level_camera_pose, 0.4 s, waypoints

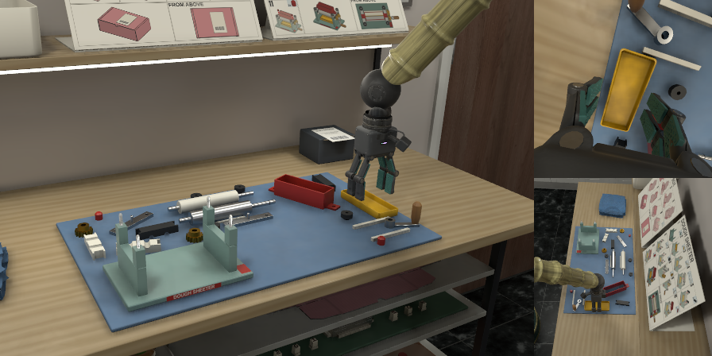R 252 509 1248, 0 100 0, -87 0 -50, 74. Base. Camera 562, 1 37 93, 100 -3 0
R563627562500600500413500450074 B500500500

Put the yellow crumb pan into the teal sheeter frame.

R562632561501600500413501451074
